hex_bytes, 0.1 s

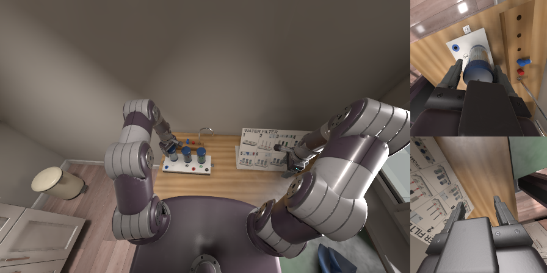R 389 657 287, 0 100 0, -28 0 -96, 68. L -215 789 467, 0 100 1, 56 -1 83, 72. Base. Camera 938, 0 81 59, 100 0 0

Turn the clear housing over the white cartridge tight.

8008008008008008004737F88027FE802809803721800800800
